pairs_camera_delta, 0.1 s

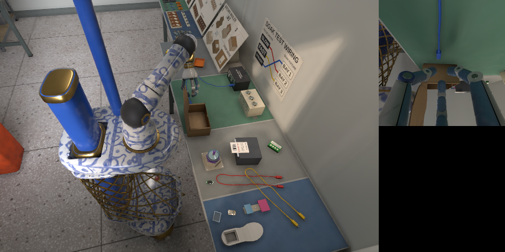R 16 -185 1318, 12 95 28, 94 -2 -33, 26, tips 0 -21 147, 18 10 146, -18 10 146. Base. Camera 1808, 4 -60 -80

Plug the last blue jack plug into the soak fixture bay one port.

position x=-7 y=+20 z=+15 rotation rx=+0.1 ry=+1.3 rz=+2.8 grip=+1 thumb thumb_x=+0 thumb_y=+1 thumb_z=+0 index index_x=-1 index_y=+0 index_z=+0 middle middle_x=+0 middle_y=+0 middle_z=+0 | base forward=+0 left=+0 turn_left=+0.0
